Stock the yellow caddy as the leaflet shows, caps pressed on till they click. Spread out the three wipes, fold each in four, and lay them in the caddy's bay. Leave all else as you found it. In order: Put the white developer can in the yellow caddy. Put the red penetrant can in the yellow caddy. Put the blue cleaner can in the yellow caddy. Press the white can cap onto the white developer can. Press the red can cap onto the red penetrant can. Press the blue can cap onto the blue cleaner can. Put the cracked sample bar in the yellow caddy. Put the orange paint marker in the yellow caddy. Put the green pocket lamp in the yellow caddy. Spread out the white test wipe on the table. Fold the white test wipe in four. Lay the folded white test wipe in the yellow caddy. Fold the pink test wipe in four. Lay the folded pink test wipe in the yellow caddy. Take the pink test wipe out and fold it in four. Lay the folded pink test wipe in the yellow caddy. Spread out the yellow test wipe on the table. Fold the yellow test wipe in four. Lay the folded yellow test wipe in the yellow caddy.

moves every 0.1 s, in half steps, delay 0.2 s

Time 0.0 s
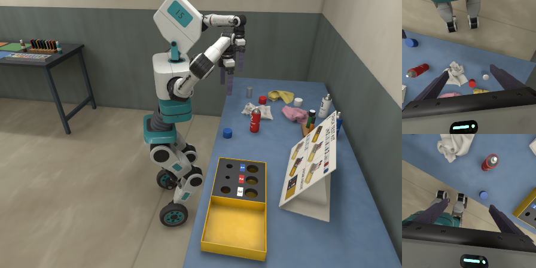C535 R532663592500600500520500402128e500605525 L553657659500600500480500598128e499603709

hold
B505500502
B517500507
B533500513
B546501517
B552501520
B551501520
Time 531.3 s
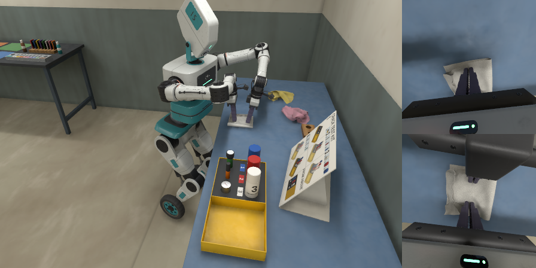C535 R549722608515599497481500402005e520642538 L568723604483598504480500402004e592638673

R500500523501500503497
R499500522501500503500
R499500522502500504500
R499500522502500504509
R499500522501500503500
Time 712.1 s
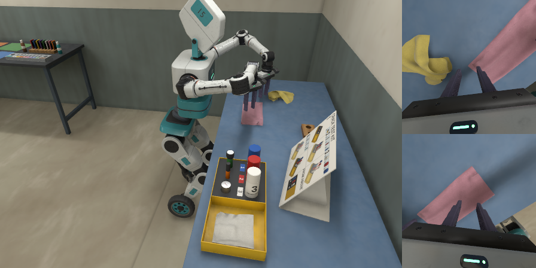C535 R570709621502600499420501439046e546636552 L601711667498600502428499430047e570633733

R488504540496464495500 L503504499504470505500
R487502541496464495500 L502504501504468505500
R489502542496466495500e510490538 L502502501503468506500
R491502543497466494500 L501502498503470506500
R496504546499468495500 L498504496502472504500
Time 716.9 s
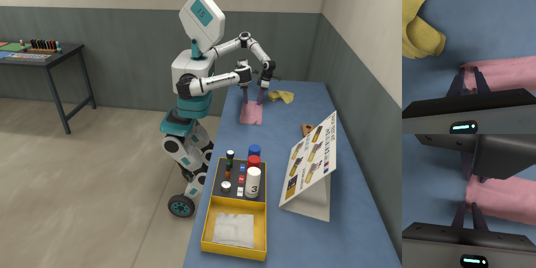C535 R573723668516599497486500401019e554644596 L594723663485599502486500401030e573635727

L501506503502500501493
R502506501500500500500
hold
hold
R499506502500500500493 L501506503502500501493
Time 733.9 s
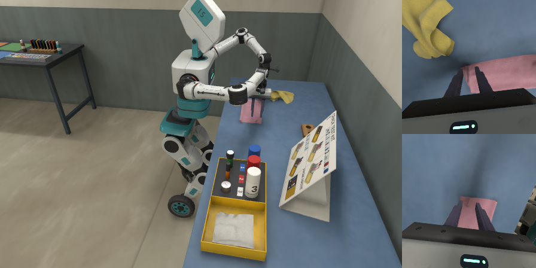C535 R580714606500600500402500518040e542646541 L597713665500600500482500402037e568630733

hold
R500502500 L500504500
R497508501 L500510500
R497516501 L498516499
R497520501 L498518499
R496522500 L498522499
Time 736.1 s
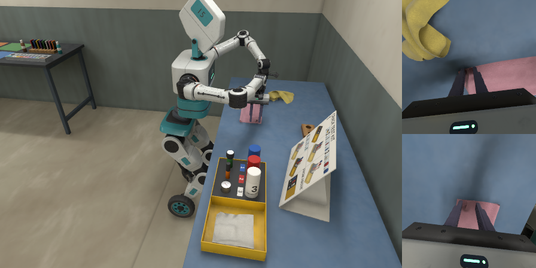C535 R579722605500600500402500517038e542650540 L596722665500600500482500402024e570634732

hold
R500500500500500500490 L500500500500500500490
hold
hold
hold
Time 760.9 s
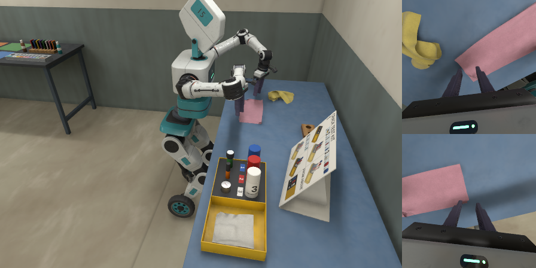C535 R555709606507600496450500414042e535636535 L591707665489599507443500418042e570631729

R507504504498478496500 L503502446501476503500e512490447
R506506506498482496500 L498504432501478503500e513494438
R508506507498484496500 L496504424501480503500
R508504507499484495500 L496506424501480503500
R508506507500486496500 L495506425499480502500
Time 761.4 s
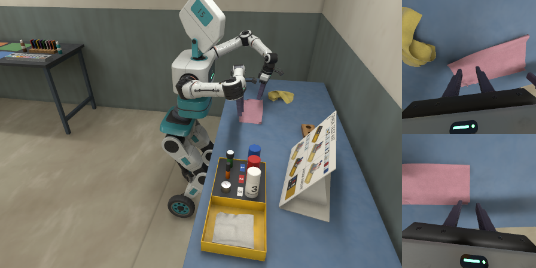C535 R557710607511599496467500406042e535636536 L592707651485599507461500408042e573630718

R508506507500486496500 L493506424499482502500
R508506507499488497500 L491508428500486500500
R506506506498492499500 L488510433500488500500
R505508503 L488510442
R504508500 L486512448499498497500
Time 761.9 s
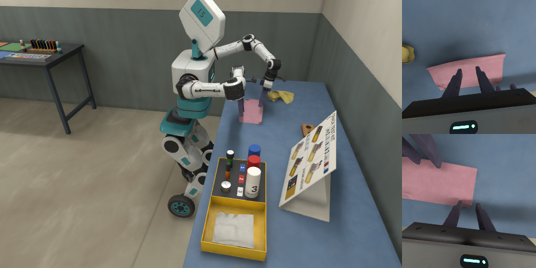C535 R559711609515599497480500402042e537637537 L590709629482598505478500402042e576632696

R503506502 L485514447
R503506502 L485512447
R503508502 L485512447499500497500
R503508502502502501500 L484512449498500496500
R502506501 L485512454
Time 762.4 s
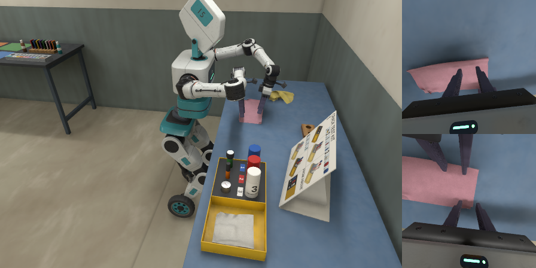C535 R560713609515599497480500402042e538638538 L586712616483598504479501402042e575635685

R502506501 L488510461
R502504501 L493506473
L496504484
hold
hold
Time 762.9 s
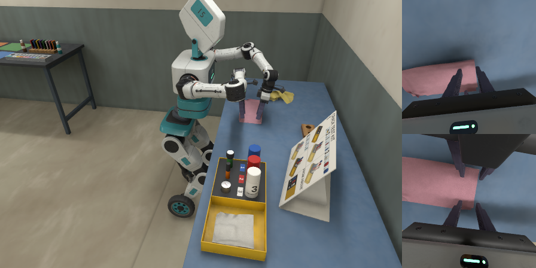C535 R561715610514599497479500402042e538639538 L583715605484599504479500402042e572638674

L500500500
hold
R500502500
R501504498 L500504500
R501508498 L500508500
R501514498 L499514497
R501518498 L499518497
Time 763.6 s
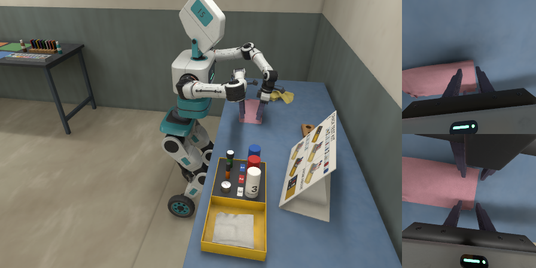C535 R561716609514599497479500402042e538640538 L583716605484599503479500402042e572638674

R501520498 L499520497
R501518498 L499518497
R501512498 L499512497
R500506500 L501506498
hold
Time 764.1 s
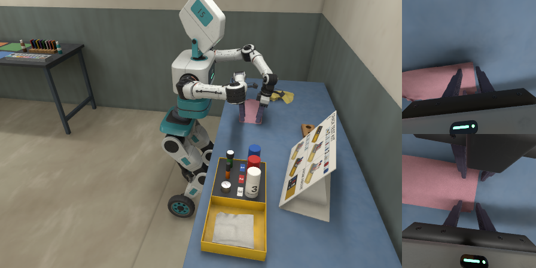C535 R561720609514599497479500402042e539643538 L582720604484599503479500402042e573641673

R500502500
L500500500
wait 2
L500502500
R500504500 L500504500
R500508500 L500508500
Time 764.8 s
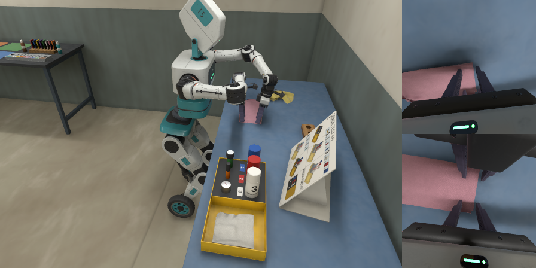C535 R561721609514599497479500402042e539643538 L583721604484599503479500402042e573641673

R500510500 L500510500
R500510500e502500504 L500510500
R500510500e502500504 L500510500
R500506500e501500503
R500506500499500502500 L500506500
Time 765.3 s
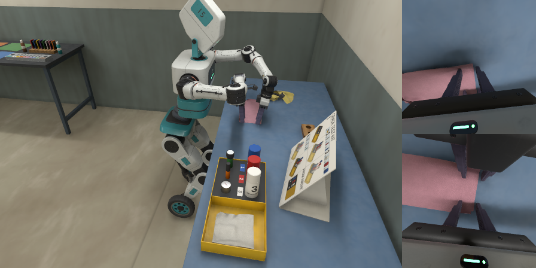C535 R561723609514599497479500402042e539643538 L583723604484599503479500402042e573642673

hold
L500506500500500500500
hold
hold
R498506499500500500490 L500506500500500500489
hold
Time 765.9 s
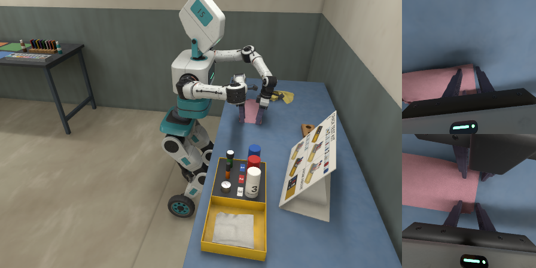C535 R561723609514599497479500402042e539643538 L582723604485599504479501402042e573642672

hold
R500506500
R499506497499500502497
R499506497499500502490
hold
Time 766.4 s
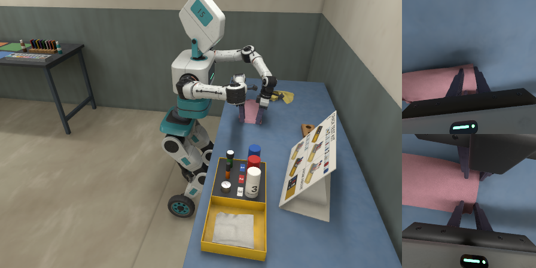C535 R561723609514599498479501402029e539643538 L583723604485599504479501402031e573642672

R499506497497500501509
R499506497497500501497 L500506500499500502490
hold
hold
R499506497499500502496
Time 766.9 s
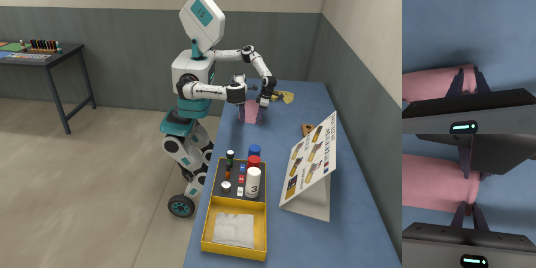C535 R561723609514599497479500402022e539643538 L583723604485599504479501402031e573642672

R499506497499500502509 L498506499499500502497
hold
hold
hold
R499506497500500500490 L500506500500500500490
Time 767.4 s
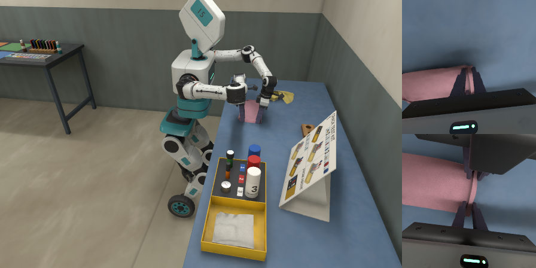C535 R561723609514599498479500402018e539643538 L582723604485599504479500402019e573642672

hold
hold
hold
hold
R499506497499500502497
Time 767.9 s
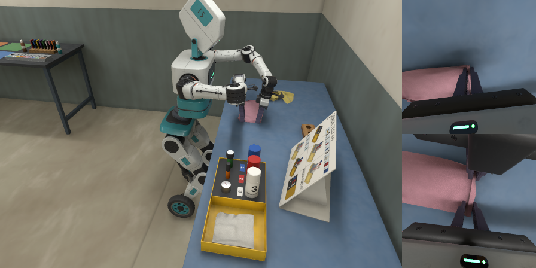C535 R561723609514599498479501402013e539643538 L582723604485599504479501402009e573642672

R499506497499500502494 L500506500500500500495
R499506497497500501494 L500506500500500500495
R499506497497502501494 L500506500499500502495
R499506497500502500494
R499506497500500500495
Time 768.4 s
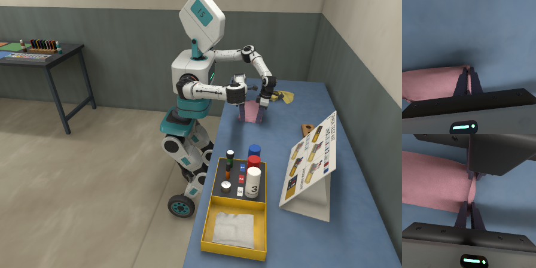C535 R561723609514599497479500402011e539643538 L582723604485599504479501402009e573642673

hold
L500506500
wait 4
R501500503 L500500504
R502492508 L501490510
R504476516 L506476517500500500500
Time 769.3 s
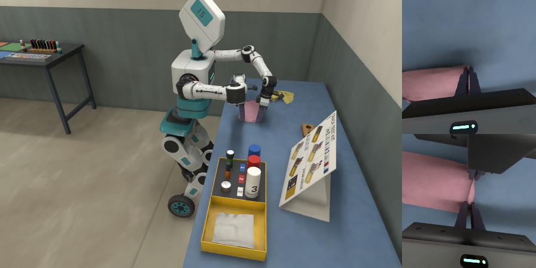C535 R561723609514599498479501402011e539643538 L582723604485599503479500402005e573642673

R506462522 L507462523e501470522
R507458527 L505458526
R508458530499500497500 L506458529
R507460532 L507458532
R509460533 L508460535
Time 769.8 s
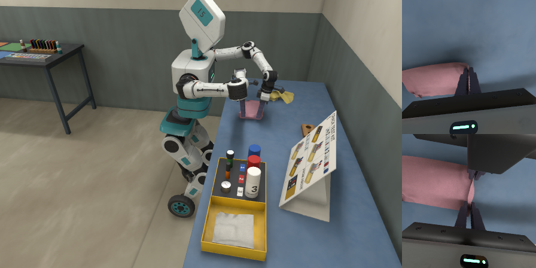C535 R563715615514599497479500402011e542638544 L584715610485599503479500402005e573635680

R509464536 L508464537
R511468541 L511468541
R512472544 L512470544
R512472544 L511472545
R512472544498498499500 L511472545500500500500
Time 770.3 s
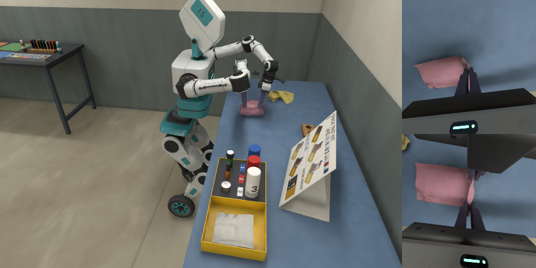C535 R565705624515599497479500402011e545634552 L586705619485599503479500402005e574630688

R512474544 L512474544
R510484543 L511484541499500502500
R511494541 L511494541
R511506541e508496542 L510506543
R511516541 L510516543
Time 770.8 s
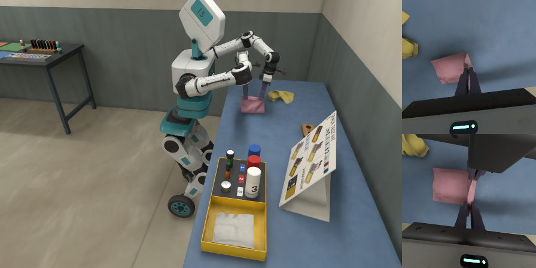C535 R568698637515599495480499402011e549630567 L589698632484599502479499402005e574627702

R511522541500500500500 L511522541500500500500
R510524538 L510524538
R510524538 L510526538
R508524537 L510524538498500499500
R509526536498500499500 L508524537e496506535
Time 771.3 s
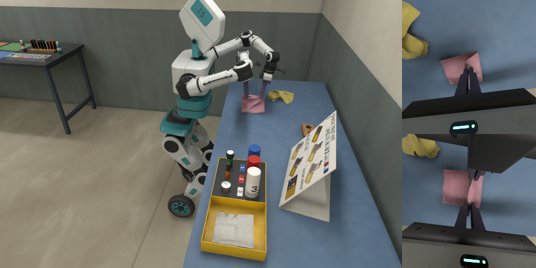C535 R571703648515599495480498402011e551632578 L592703644484599502479499402005e574629712

R509526533 L508524535e496506530
R506524529 L506524529499498502500e499510525
R505524524 L505524524
R506524522 L506524522
R507522520 L507524520
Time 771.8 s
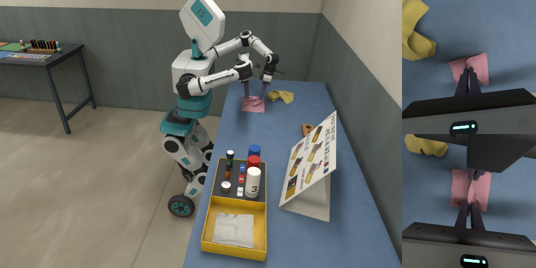C535 R573710657515599494480497402011e553636588 L594710653484599501480497402005e574632720

R504524521 L505524519
R505524519 L505524519498500499500
R505522519 L505522519
R504518516 L503518518
R502512513 L502512513
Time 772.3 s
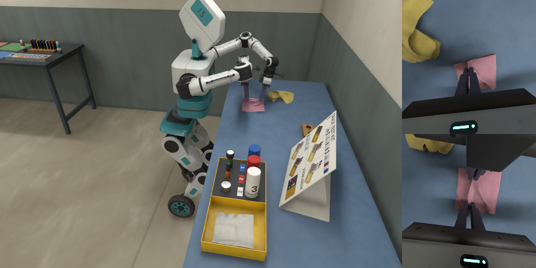C535 R574717663515599494480497402011e553640594 L596717658484599500480497402005e574635725

R501508505 L501508505
R501504503
hold
R500498500497500501500
hold
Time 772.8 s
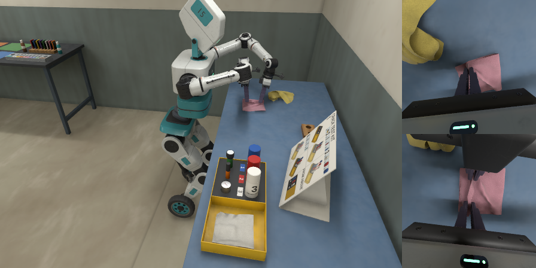C535 R575719665515599494480497402011e553641595 L596719661484599500480497402005e573636726

R500500500
hold
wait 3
R499500502502498501500 L499500502
R498502503504496500500 L496502502503498499500
R497504505504496500500 L496504502504496500500
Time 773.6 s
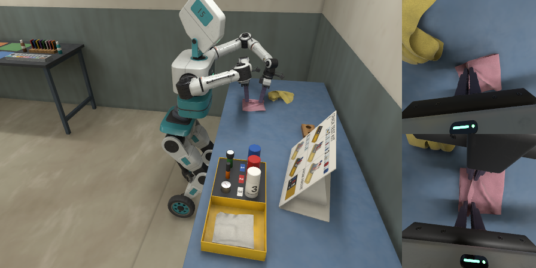C535 R575719665515599493480496402011e553641596 L596719661484599500480497402005e573636726

R496504507503496502500 L495504501504494500500
R495502504503496502500
R496502502 L497500501501498498500
R499502502502498501500
hold
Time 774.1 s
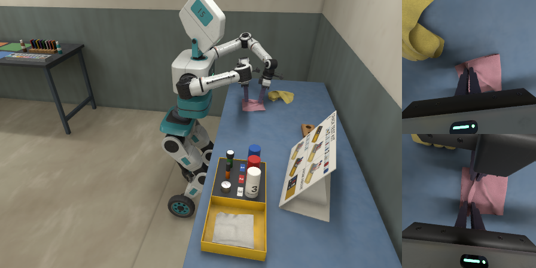C535 R574720666514599497484500401011e554642594 L595720661484599502484500401005e573635725

hold
hold
R500500500500500500510 L499502502502500501513
R500500500500500500507
L500500500
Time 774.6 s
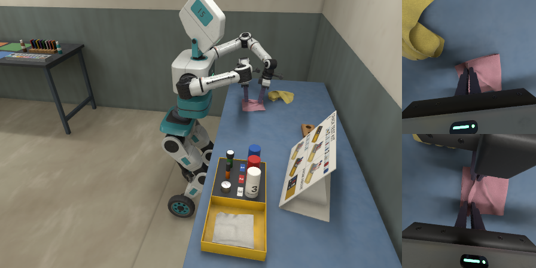C535 R574720666513599498484500401011e554642594 L595720661485599503484500401005e574635725

hold
R500500500500500500508 L500500500498500499508
hold
hold
hold
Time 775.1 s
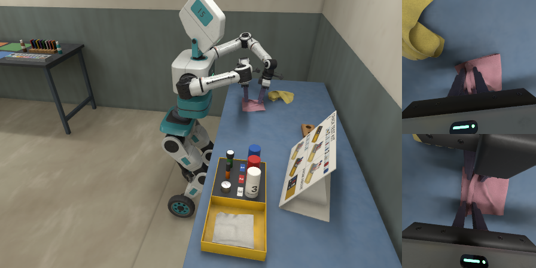C535 R574720666513599498484500401019e554642594 L595720661485599502484500401026e573635726

hold
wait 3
R500500504503498499500 L501500505502498501500
R501502510504496498500 L502502513504496500500
R501502514505496499500 L502504517505494499500
R502502517505496499500 L502502520505496499500
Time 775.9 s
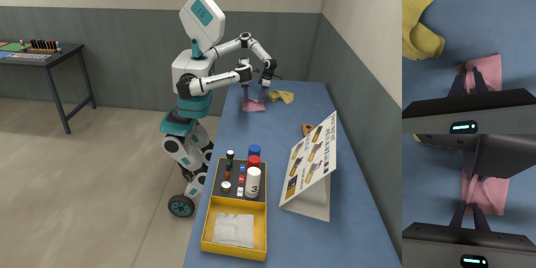C535 R574720667514599499485501401026e554643594 L595720662485599503485501401026e573635726

R502502520507496500500 L501500522507496500500
R502502520507498500500 L501500522507498500500
R502500520506498501500 L503502523507500500500
R501500522506498501500 L503502523505500499500
R502500520507498500500 L503500523506498497500
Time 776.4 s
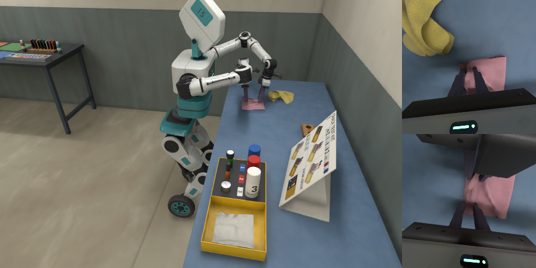C535 R574721672515599505488507401026e554644595 L595720668485599509488507401026e573635727

R503498518 L501496522506498497500
R501488514504500500500 L500488516504500500500
R500476512 L501478510
R502468504 L501468503
R500466500 L499464502
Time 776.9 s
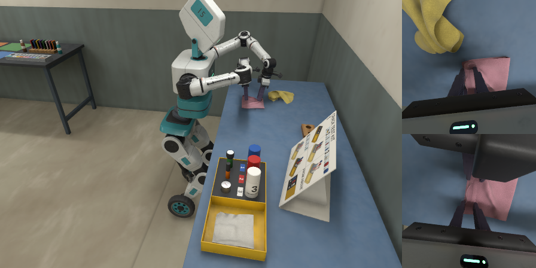C535 R575719677514598510489512401026e554644596 L596719673486598513489512401026e571633729

R500470500 L499470502e492480498
R501478503 L501478503e495484497
hold
R500498500 L500498500
hold
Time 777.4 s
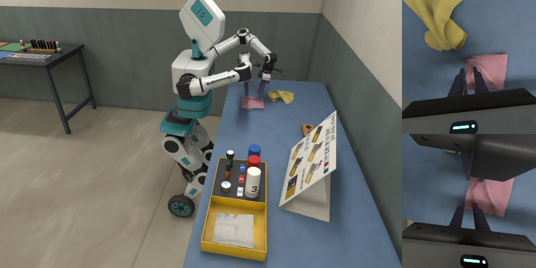C535 R575711678514598510489512401026e553641596 L596711674486598513489512401026e570630729

hold
R499502486498500499474 L500502484500500500474
R499504469497500501500 L500504465497500501500
R501506454495502501500 L500508449495502501500
R499510446495504501500 L500510440493502500500
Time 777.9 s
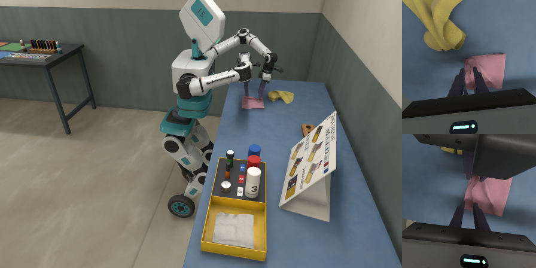C535 R575712674514599509489511401022e554641594 L596712670486598512489511401026e571630727

R498510443495504501500 L499510434493502500500
R498510443492502502500 L499510434493504500500
R499512451492502502500 L499514446493502500500
R497516461494502503500 L500516461493502500500
R499520478495502501500 L500522477495502501500
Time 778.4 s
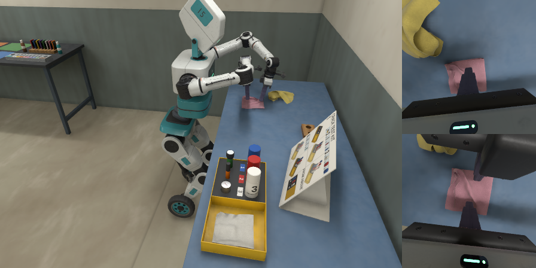C535 R575714660513599503486505401000e554640584 L596715654485599507486505401000e575633716

R499522490496500500500 L501526491
R499524497497500501500 L500528500496500500500
R499522497497500501500 L500526500
R499518497497500501500 L501520503497500501500
R501512498497500501500 L500514500
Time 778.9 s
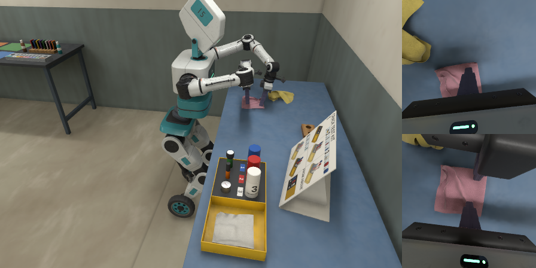C535 R574720656512599499486501401000e555643583 L596721651485599503486501401000e576637715

R500506500 L500508500
hold
hold
hold
R500500507502500501500
R501500514504500500500
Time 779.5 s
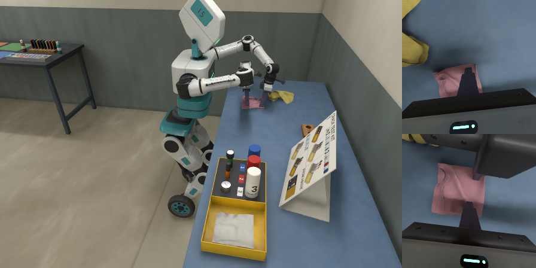C535 R574722656512599498486500401000e555643584 L596723651485599503486500401000e577638715

R501500522506500501500
R500500523506500501500
R501502526507500500500
R501500526507500500500
R499500525506500501500
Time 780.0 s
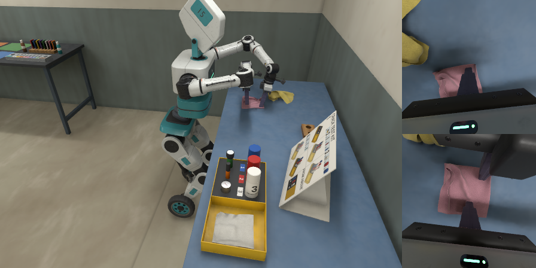C535 R574722662511599503486505401000e555645586 L596723651485599503486500401000e577638715

R499500525506500501500
R501500526507500500500
R501500526507500500500
R499500525506498501500
R499500525508498502500
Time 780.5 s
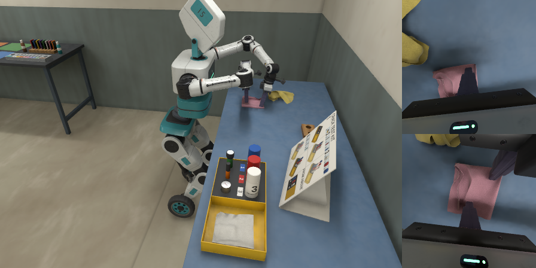C535 R574722669511599509486511402000e555646589 L596723651485599503486500401000e577638715

R501500526509500501500
R501502526509500501500
R501502526506500501500
R501500526506500501500
R498500527509500501500
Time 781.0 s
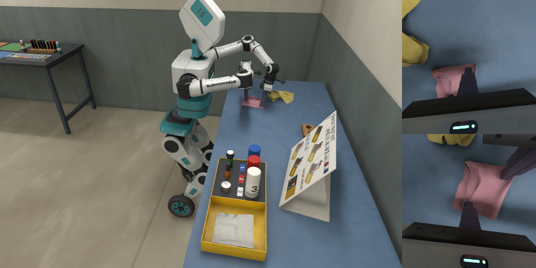C535 R574722676510598516486517402000e555649591 L596723651485599503486500401000e577638715

R499502525509500501500
R502502524508498502500
R502498524506498501500
R500492521506500501500
R501484514
